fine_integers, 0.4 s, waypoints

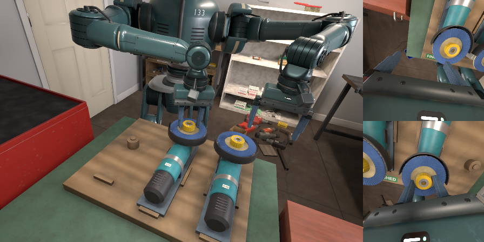R 397 72 966, 0 0 -100, 18 -98 0, 46. L 437 305 1007, 0 0 -100, -30 -95 0, 110. Base. Camera 894 54 1292, -84 -1 -54, -8 99 10
39687,7245,96601,-31276,-2887,-20,4609,43713,30519,100720,-31053,4719,-14,11000,0,0,0

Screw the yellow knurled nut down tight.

39692,7211,96594,-31408,594,-18,0,43736,30539,100712,-31053,4720,-14,11000,3,-4,-1
